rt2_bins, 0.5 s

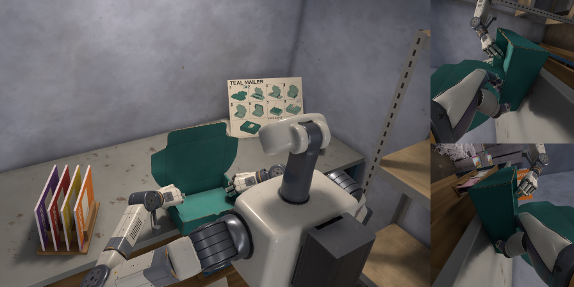R 535 -192 870, 68 12 -72, -1 99 16, 3, tips 19 38 122, 26 56 124, 7 56 124, -11 45 58, -22 42 50. L 554 80 902, 63 -27 -73, 21 96 -17, 32, tips 15 -23 124, 24 -70 125, 7 -69 125, -10 -40 66, -22 -39 60. Base. Camera -474 625 1923, 69 -49 -54, -53 -84 8

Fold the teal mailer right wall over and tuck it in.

0 128 128 128 128 128 128 255 128 128 128 128 128 128 128 128 128 128 128 128 128 128 128 128 129 113 128 128 128 171 128 128 128 128 128 128 128 128 128 128 128 128 128 128 128 128 128 128
